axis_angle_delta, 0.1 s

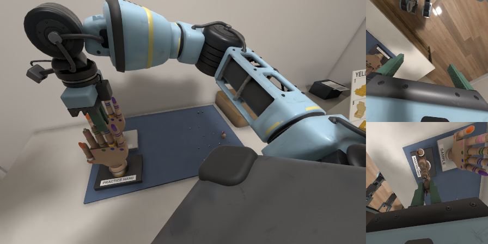R 519 -171 236, 5 -3 -100, 76 -65 6, 14. L 323 174 366, 0 0 -100, 0 100 0, 110. Base. Head -52 40. Camera 178 -67 487, 47 -61 -64, -79 -61 0

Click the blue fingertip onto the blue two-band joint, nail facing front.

right position: 0.0 -0.1 0.2; rotation: -0.91 -0.42 -0.02 0.3; gripper: 0.0
left position: -0.1 0.0 0.0; rotation: 0.06 -0.96 -0.26 0.1
base: 0.0 0.0 0.0
